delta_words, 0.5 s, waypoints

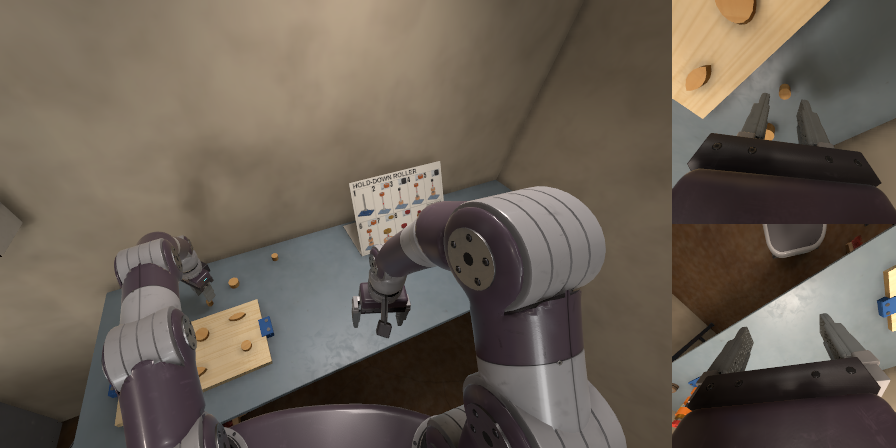R 100 611 310, 0 100 0, -100 0 -5, 94. L -435 791 491, 1 100 0, -90 1 45, 40. Base. Camera 860, 0 69 72, 100 0 0

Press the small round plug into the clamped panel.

R right 0 L right 1 down 5 tipaway 0 B500500500
